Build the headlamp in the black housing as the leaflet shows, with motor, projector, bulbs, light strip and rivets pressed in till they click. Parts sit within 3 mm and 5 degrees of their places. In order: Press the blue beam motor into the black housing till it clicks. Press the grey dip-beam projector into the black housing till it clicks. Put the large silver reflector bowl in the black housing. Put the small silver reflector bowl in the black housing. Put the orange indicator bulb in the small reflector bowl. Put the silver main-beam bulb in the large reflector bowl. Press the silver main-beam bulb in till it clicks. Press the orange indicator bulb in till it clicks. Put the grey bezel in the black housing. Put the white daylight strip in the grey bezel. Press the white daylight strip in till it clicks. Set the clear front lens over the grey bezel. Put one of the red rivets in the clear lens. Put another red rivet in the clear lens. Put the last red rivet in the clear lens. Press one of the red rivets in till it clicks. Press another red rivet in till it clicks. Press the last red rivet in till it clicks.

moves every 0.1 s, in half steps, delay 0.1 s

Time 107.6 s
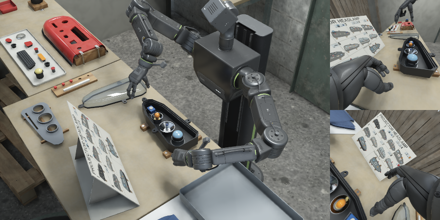C542 R463778588500600500427500431081t513490603i520589604m505589605r492533555l482532550e462726677 L510799510517584551595500468024t513479605i520442606m505443605r492466555l482468550e594772504

B541461500
B538464500
B531470499
B522478499
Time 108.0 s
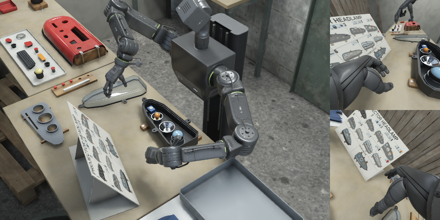C542 R438778591501600500427500431081t513490603i520589604m505589605r492533555l482532550e438726680 L485800513518584551595500467024t513479605i520442606m505443605r492466555l482468550e570772507

B512488500
hold
hold
hold
